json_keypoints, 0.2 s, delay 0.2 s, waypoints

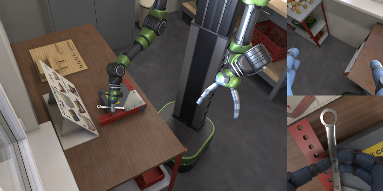R 578 -182 71, 11 -12 -99, -70 -72 1, 7, tips 0 -14 128, 12 11 129, -12 11 130. L 512 339 434, 62 16 -77, 12 -99 -11, 126, tips 0 75 145, 12 -74 147, -12 -74 147. Base. Camera 1232 504 1229, -54 -39 -74, -63 78 4
{"right": {"points": [564.8, -168.0, 189.8, 587.2, -172.5, 71.2, 568.2, -192.2, 71.5], "thumb": [0.0, -13.7, 128.1], "index": [11.5, 10.7, 129.3], "middle": [-11.5, 11.0, 129.6]}, "left": {"points": [437.7, 319.8, 525.6, 521.4, 266.9, 425.9, 503.4, 411.1, 441.4], "thumb": [0.0, 75.2, 145.4], "index": [11.5, -74.1, 146.5], "middle": [-11.5, -74.1, 146.5]}, "base": [0.0, 0.0, 0.000]}

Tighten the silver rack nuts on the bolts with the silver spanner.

{"right": {"points": [581.0, -174.0, 188.6, 601.0, -178.8, 69.9, 588.2, -194.2, 70.1], "thumb": [0.0, -1.4, 121.2], "index": [11.5, 1.8, 124.3], "middle": [-11.5, 1.0, 123.7]}, "left": {"points": [437.3, 318.9, 525.7, 521.1, 266.1, 426.0, 503.1, 410.3, 441.6]}, "base": [-0.4, -0.1, 0.000]}
